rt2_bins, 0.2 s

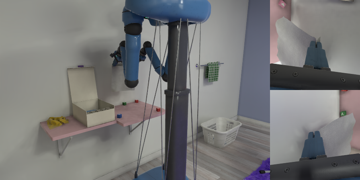R 490 -115 430, 71 1 -71, -71 -1 -71, 2. L 488 127 430, 71 1 -71, 71 1 71, 2. Base. Camera -946 1002 556, 78 -59 -21, -61 -79 -1

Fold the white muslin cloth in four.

0 128 128 128 128 128 128 247 128 128 128 128 128 128 247 128 128 128
